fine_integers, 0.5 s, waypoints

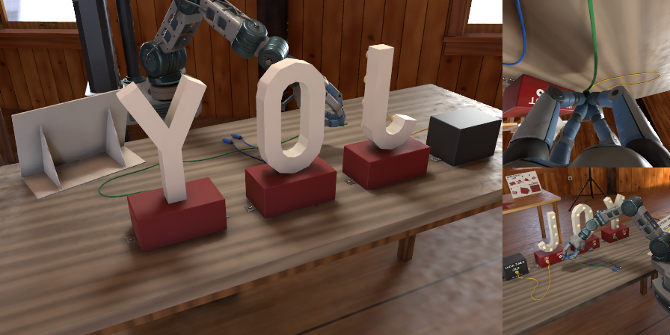R 494 -536 101, 67 -18 -72, 72 36 59, 6, tips 0 -15 155, 15 0 155, 0 10 158, -7 0 157. Base. Camera -20 -1668 599, 20 86 -47, 97 -24 -3
49449,-53551,10106,14187,19406,3530,638,0,-1506,15493,1542,0,15494,0,1032,15775,-706,0,15718,0,0,0

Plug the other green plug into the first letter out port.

49474,-53378,10153,14182,19401,3538,0,0,-480,14969,-57,0,14594,0,-1282,14361,1487,0,14315,3075,-98,-683
